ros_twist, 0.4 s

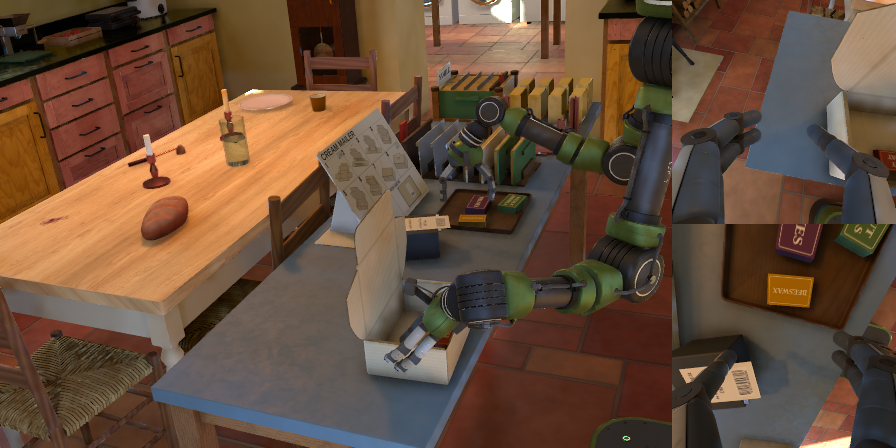R 586 -223 118, 0 0 -100, -94 -34 0, 106, tips 0 -62 145, 12 61 147, -12 61 147. L 480 547 155, 69 7 -72, 10 -99 1, 50, tips 0 34 145, 12 -33 147, -12 -33 147. Base. Camera 34 1586 915, 42 -81 -41, -90 -42 -11

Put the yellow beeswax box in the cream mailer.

right_twist: {linear: {x: 0.017, y: -0.104, z: -0.115}, angular: {x: 0.02, y: 0.00, z: -0.25}}
right_gripper: {position: 0.107}
right_thumb: {thumb_x: 0.000, thumb_y: 0.000, thumb_z: 0.000}
right_index: {index_x: 0.000, index_y: 0.000, index_z: 0.000}
right_middle: {middle_x: 0.000, middle_y: 0.000, middle_z: 0.000}
left_twist: {linear: {x: 0.000, y: 0.000, z: 0.000}, angular: {x: 0.00, y: 0.00, z: 0.00}}
left_gripper: {position: 0.050}
left_thumb: {thumb_x: 0.000, thumb_y: 0.000, thumb_z: 0.000}
left_index: {index_x: 0.000, index_y: 0.000, index_z: 0.000}
left_middle: {middle_x: 0.000, middle_y: 0.000, middle_z: 0.000}
cmd_vel: {linear: {x: 0.000, y: 0.000}, angular: {z: 0.000}}
